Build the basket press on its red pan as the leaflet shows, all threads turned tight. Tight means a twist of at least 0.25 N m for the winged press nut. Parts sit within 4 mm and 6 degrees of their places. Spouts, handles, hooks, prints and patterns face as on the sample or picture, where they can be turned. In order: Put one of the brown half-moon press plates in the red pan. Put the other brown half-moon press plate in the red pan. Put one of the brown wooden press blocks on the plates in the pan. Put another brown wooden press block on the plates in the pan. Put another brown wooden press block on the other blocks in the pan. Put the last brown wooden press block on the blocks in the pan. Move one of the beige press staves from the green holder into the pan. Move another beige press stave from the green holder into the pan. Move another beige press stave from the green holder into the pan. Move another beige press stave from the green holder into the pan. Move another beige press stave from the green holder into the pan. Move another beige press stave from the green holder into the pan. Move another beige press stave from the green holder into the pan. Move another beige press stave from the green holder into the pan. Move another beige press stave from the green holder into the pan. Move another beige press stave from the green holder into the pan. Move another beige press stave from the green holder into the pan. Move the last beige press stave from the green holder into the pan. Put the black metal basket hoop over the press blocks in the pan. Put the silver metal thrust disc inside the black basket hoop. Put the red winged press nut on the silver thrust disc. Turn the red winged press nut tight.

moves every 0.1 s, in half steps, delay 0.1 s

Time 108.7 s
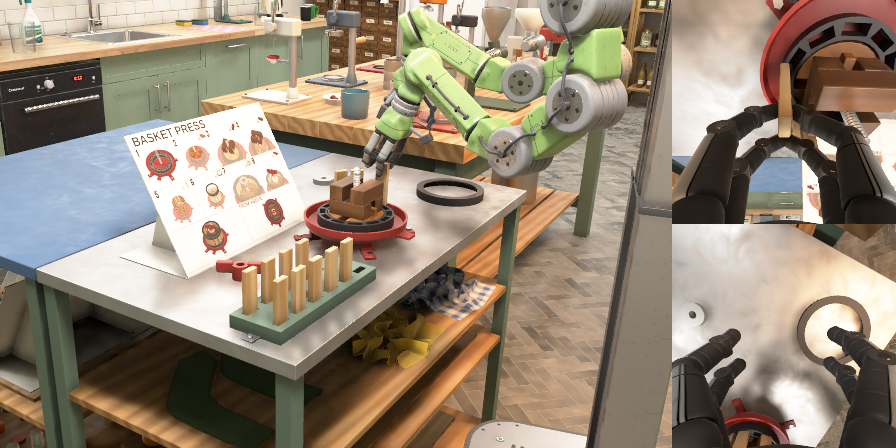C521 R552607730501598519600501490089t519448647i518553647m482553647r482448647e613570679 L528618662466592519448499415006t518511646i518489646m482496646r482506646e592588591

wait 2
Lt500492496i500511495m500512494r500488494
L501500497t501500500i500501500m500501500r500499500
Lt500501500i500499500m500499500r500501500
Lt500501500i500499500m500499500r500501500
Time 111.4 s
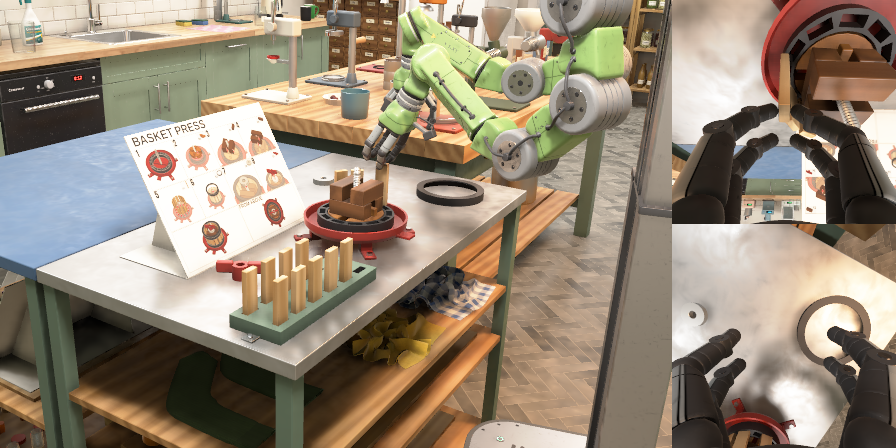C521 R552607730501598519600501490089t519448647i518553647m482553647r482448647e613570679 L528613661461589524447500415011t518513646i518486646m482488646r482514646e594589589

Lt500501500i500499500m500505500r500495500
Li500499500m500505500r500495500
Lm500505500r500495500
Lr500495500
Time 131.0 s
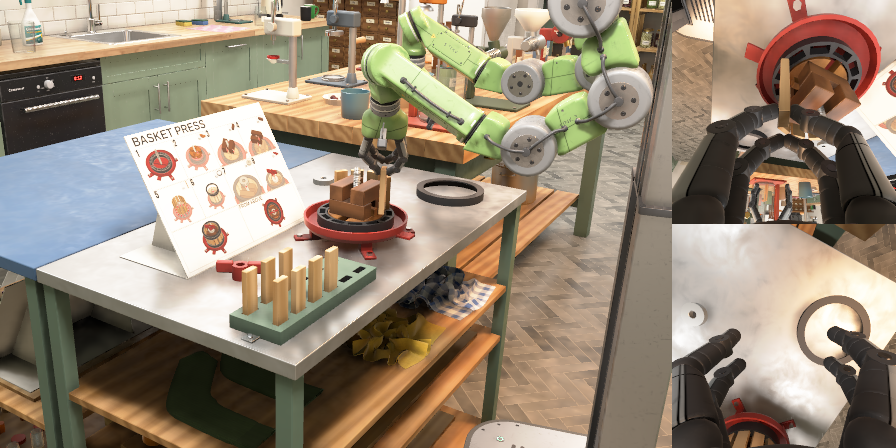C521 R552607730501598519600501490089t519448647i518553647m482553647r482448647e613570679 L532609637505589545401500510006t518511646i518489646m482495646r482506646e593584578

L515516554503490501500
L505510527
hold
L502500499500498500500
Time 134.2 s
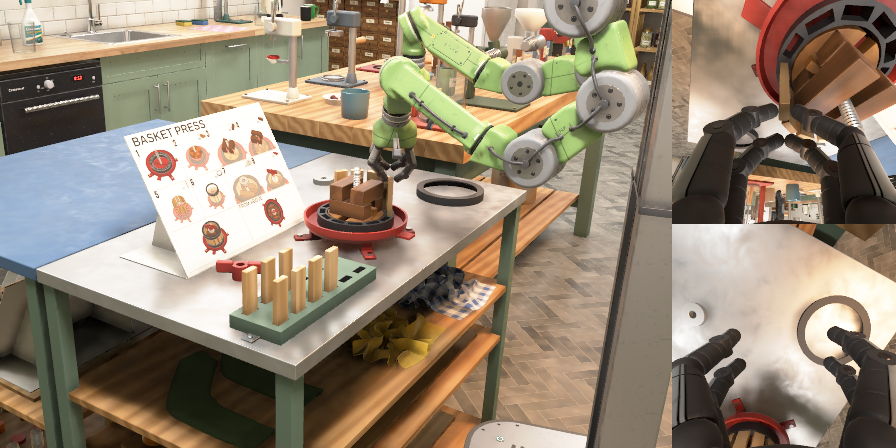C521 R551607730501598519600501490089t519448647i518553647m482553647r482448647e613570679 L534614644501589546400499503015t518515646i518485646m482491646r482510646e595587578

L469484425500514500500t500503500i500497500m500491500r500508500
L459496405500518500500
L455506396500520500500t500499500
L454512394498520501500
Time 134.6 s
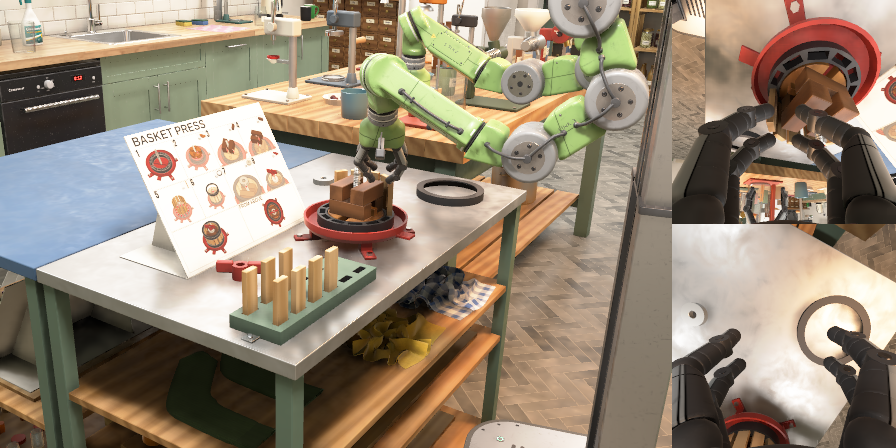C521 R552607730501598519600501490089t519448647i518553647m482553647r482448647e613570679 L527612629505589546401499513021t518519647i518482646m482483646r482517646e593585576

L454514394498520501500m500499500
L457514395498520501500
L456516393498520501500
L459516394498520501500
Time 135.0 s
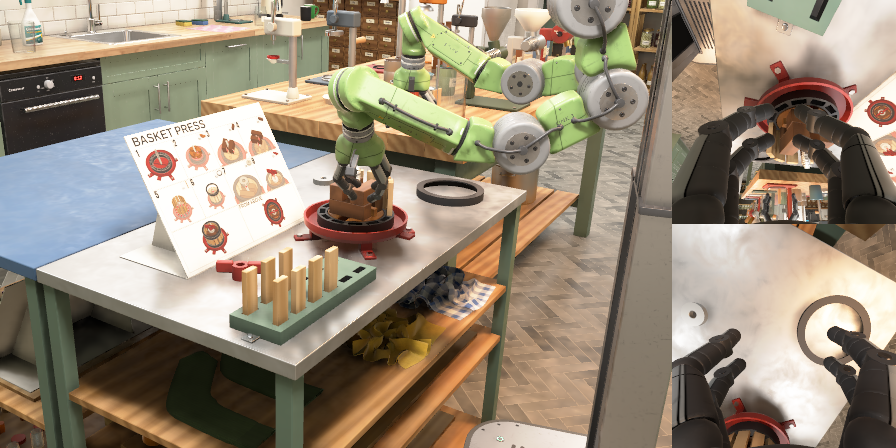C521 R551607730501598519600501490089t519448647i518553647m482553647r482448647e613570679 L516616603513589545404499529020t518518647i518482646m482482646r482518646e584578572

L461514392498522501500
L462512391497522502500
L467508391496522500500
L473508394497520499500
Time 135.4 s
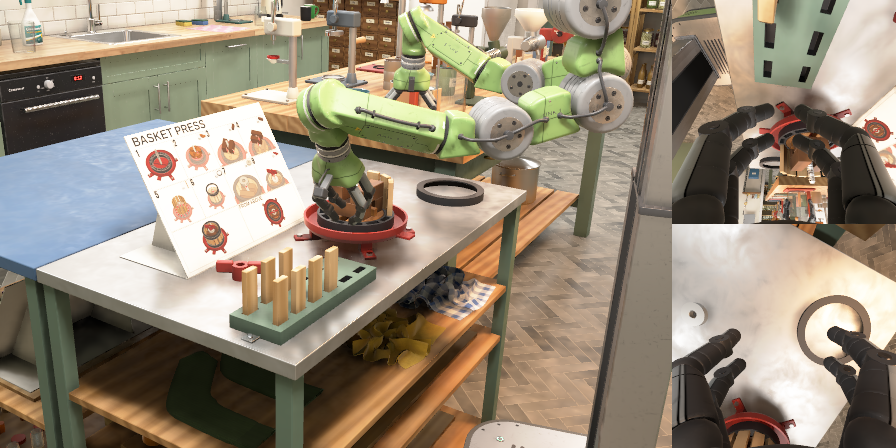C521 R551607729501598519600501490089t519448647i518553647m482553647r482448647e613570679 L509619583519589542409499542020t518518647i518482646m482482646r482518646e575572567

L481512413498518501500
L488520436498514501500
L494526464
L499528487497502499500t500497500i500502500m500502500r500498500
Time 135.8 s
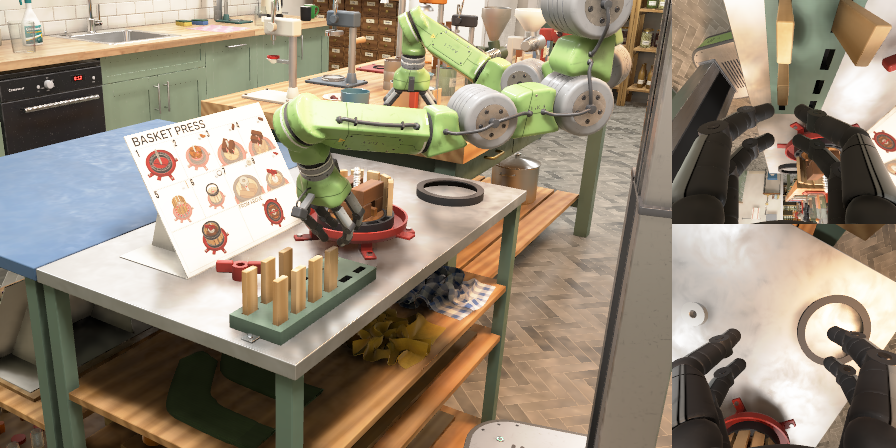C521 R551607729501598519600501490089t519448647i518553647m482553647r482448647e613570679 L505623565524589539415500553020t518518647i518482646m482482646r482518646e565566560

L502522499t500495500i500504500m500504500r500496500
L503512501t500495500m500504500
L503504501t500495500i500504500m500504500r500496500
L503500501t500495500i500504500m500505500r500496500
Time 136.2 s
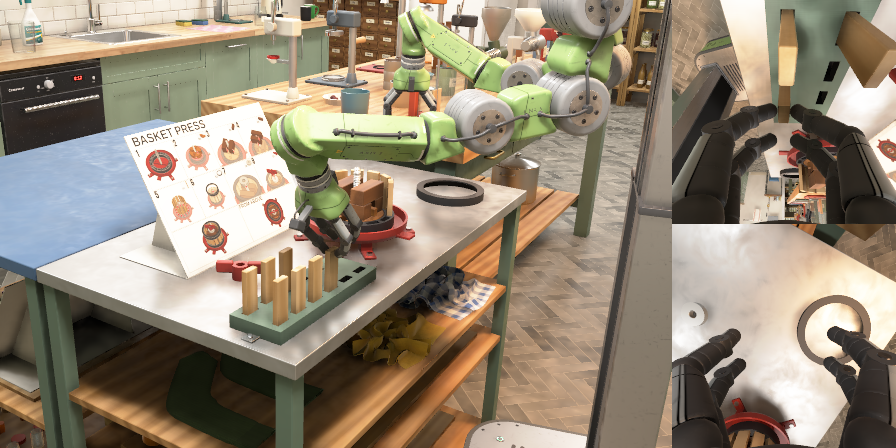C521 R551607729501598519600501490089t519448647i518553647m482553647r482448647e613570679 L505627565525589539415500553012t518513647i518485646m482485646r482514646e564567560

Lt500498500i500504500r500496500
Lt500501500i500499500m500505500r500496500
Lm500505500r500496500
Lm500505500r500496500
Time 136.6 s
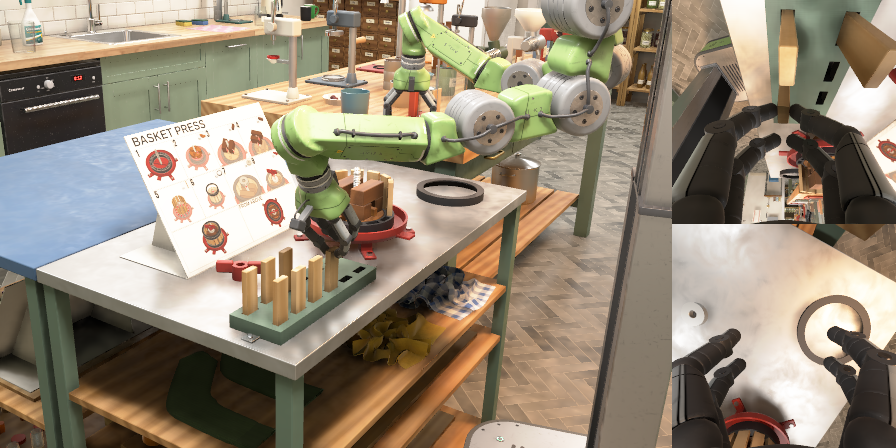C521 R551607729501598519600501490089t519448647i518553647m482553647r482448647e613570679 L505627565524589538415500553011t518512647i518485647m482491647r482510646e565568560

Lm500505500r500496501
Lr500496500
Lt500495498i500507498m500506497r500495498
Lt500488495i500516493m500515492r500486492
L503498501t500499500i500501500m500502499r500498499
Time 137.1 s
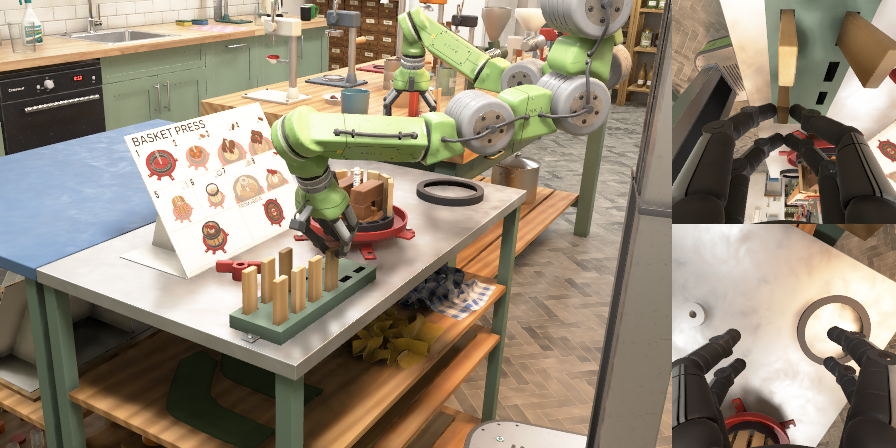C521 R551607729501598519600501490089t519448647i518553647m482553647r482448647e613570679 L505627565524589538415500553011t518512647i518485647m482494647r482507647e565568560

Lt500494498i500509497m500510496r500489496
Lt500488494i500518492m500519490r500480490
L503498501t500483492i500524488m500525486r500475486
Lt500484492
Lr500475486
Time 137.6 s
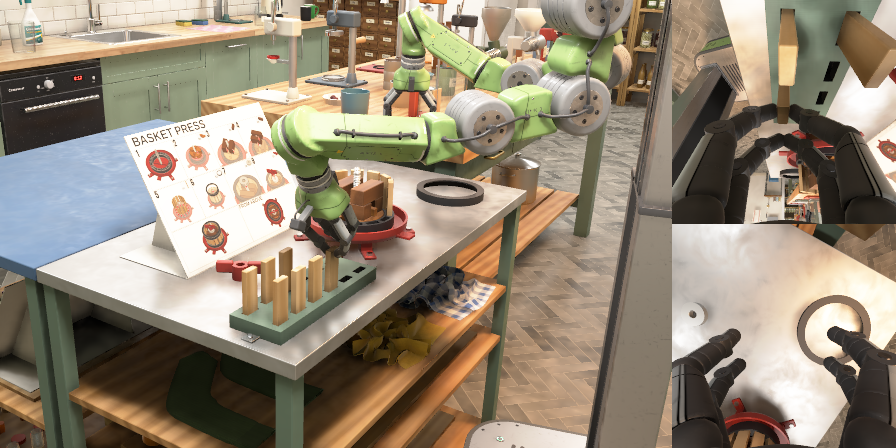C521 R551607729501598519600501490089t519448647i518553647m482553647r482448647e613570679 L505627565524589538415500553007t518510646i518487646m482495646r482506646e565568560

L503490501
L503478501
L503468501
L502462503
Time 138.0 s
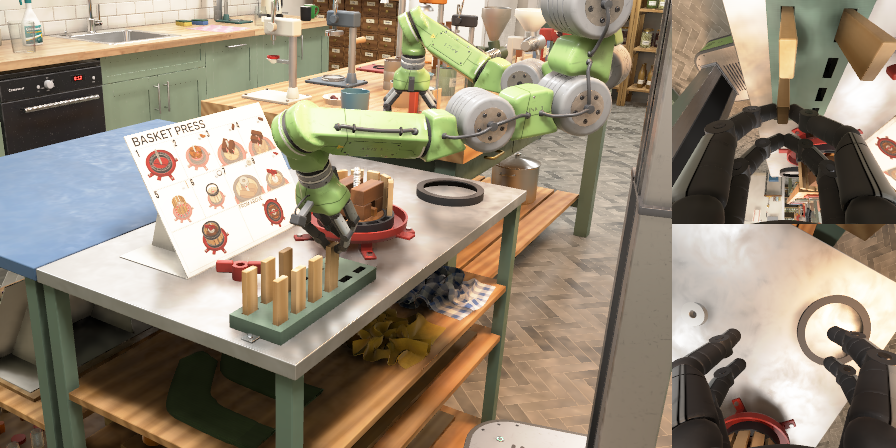C521 R551607729501598519600501490089t519448647i518553647m482553647r482448647e613570679 L505623565524589538415500553006t518510646i518487646m482495646r482505646e565565560

L503466517501498502500
L503474538500496504500
L506484562499496506500
L509490586500496504500
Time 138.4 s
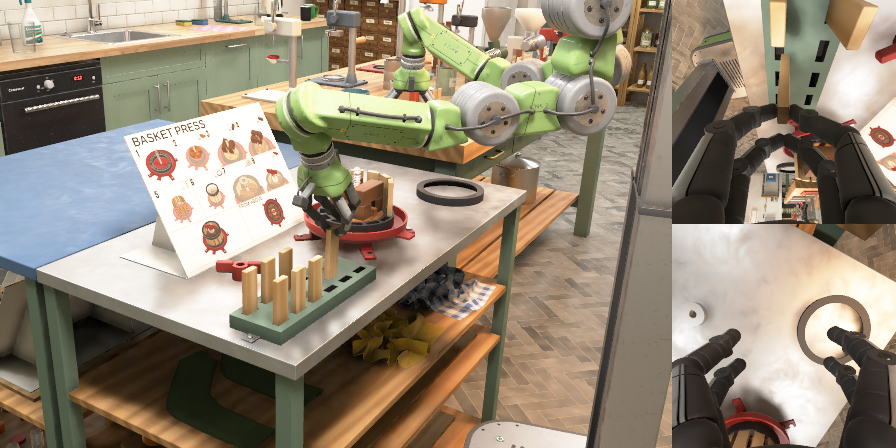C521 R551607729501598519600501490089t519448647i518553647m482553647r482448647e613570679 L505617571521590539414498551006t518510646i518487646m482495646r482505646e567564562

L515490602502494503500
L522488607502494503500
L530486604502496503500
L536482602
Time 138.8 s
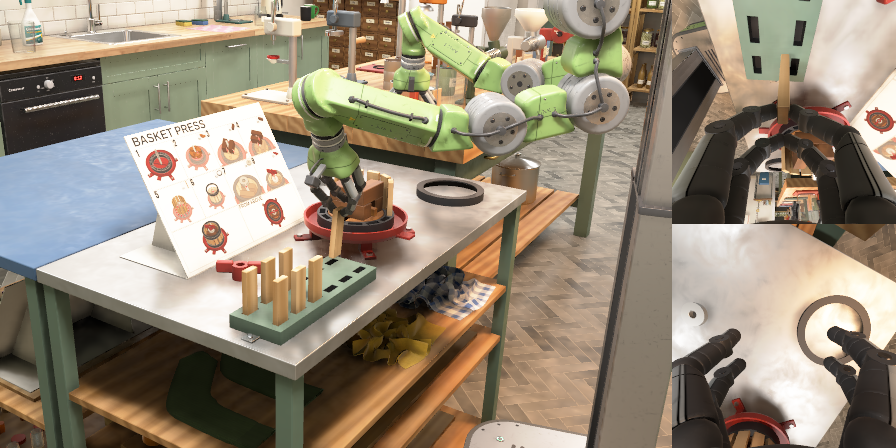C521 R551607729501598519600501490089t519448647i518553647m482553647r482448647e613570679 L509616593517590540412496548006t518510646i518487646m482495646r482505646e573570569

L541478599503498501500e530512526
L546478596
L550478591503500498500
L557480590502502496500
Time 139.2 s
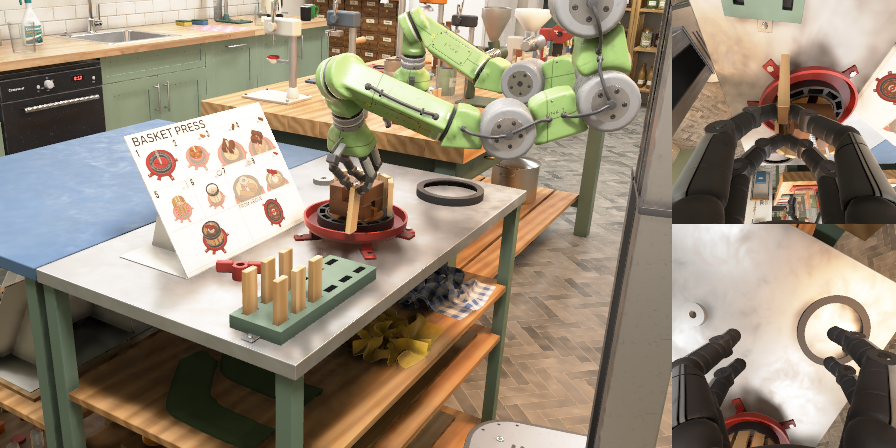C521 R552607729501598519600501490089t519448647i518553647m482553647r482448647e613570679 L519611616516590540412495547006t518510646i518487646m482495646r482505646e582575576

L560486588501506494500
L561498582500508493500
L554508570500508493500
L538512552500506496500
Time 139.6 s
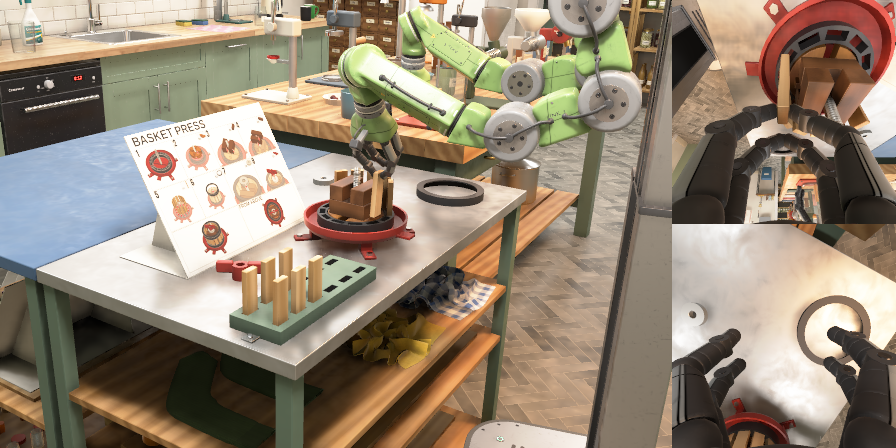C521 R552607730501598519600501490089t519448647i518553647m482553647r482448647e613570679 L531610634522589539414499551006t518510646i518487646m482495646r482505646e585577580

L522510531501504497500
L510504512
hold
hold
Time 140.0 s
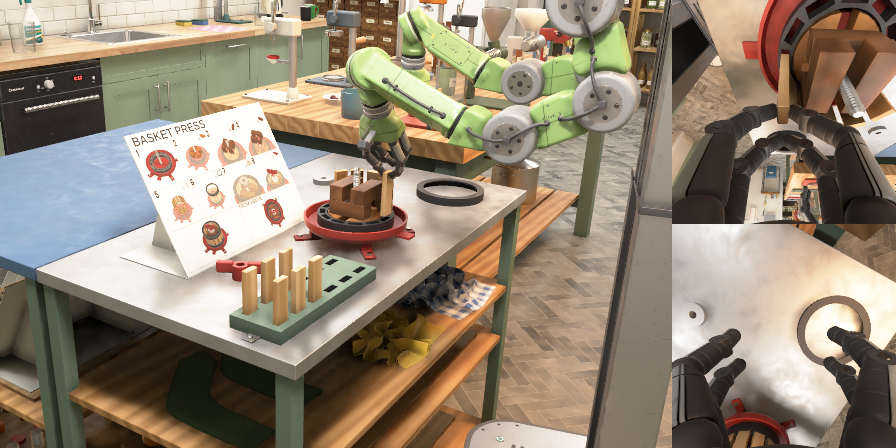C521 R551607730501598519600501490089t519448647i518553647m482553647r482448647e613570679 L534611639524589538415500553006t518510646i518487646m482495646r482505646e585578582

hold
hold
L501500497
hold
L501500497
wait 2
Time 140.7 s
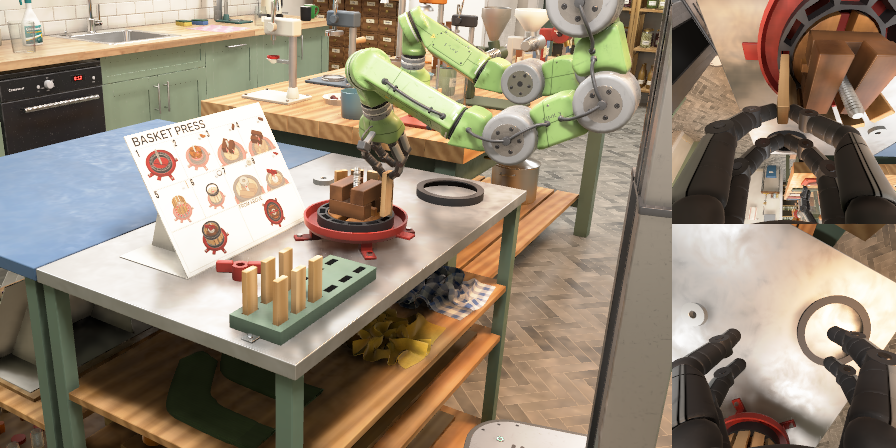C521 R551607730501598519600501490089t519448647i518553647m482553647r482448647e613570679 L534612638524589539415500553006t518510646i518487646m482495646r482505646e585578581

hold
L502504499
L500510500499498498500
L500510500
L500510500
